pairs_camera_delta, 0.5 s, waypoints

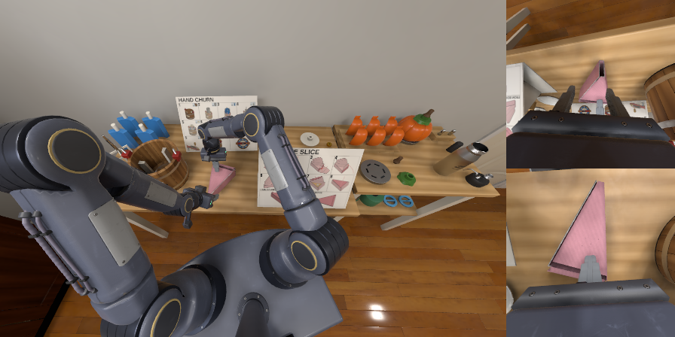R -182 3 851, 0 71 70, -100 1 -1, 0. L -188 112 726, 17 2 98, -95 -25 17, 58. Base. Camera 781, 0 -55 -83

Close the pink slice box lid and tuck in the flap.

R: position x=+7 y=-33 z=-54 grip=+46 | L: position x=-6 y=+1 z=-37 rotation rx=+0.1 ry=-0.1 rz=+0.1 grip=+22 | base forward=+0 left=+0 turn_left=+0.0
